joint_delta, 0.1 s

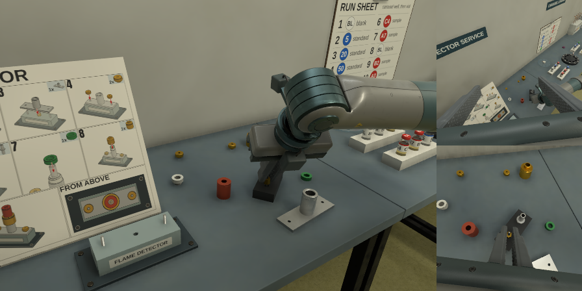R joints 63 44 -73 121 -144 101 93, 633 -269 47, 52 -25 -82, -44 -90 0, 11. L joints 107 30 -45 112 -94 91 46, 555 39 590, 60 -58 -55, -67 -74 5, 128. Torso joints 708. Camera 238 143 402, 72 -52 -46, -57 -82 3

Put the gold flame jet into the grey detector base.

R504501503504506505500489
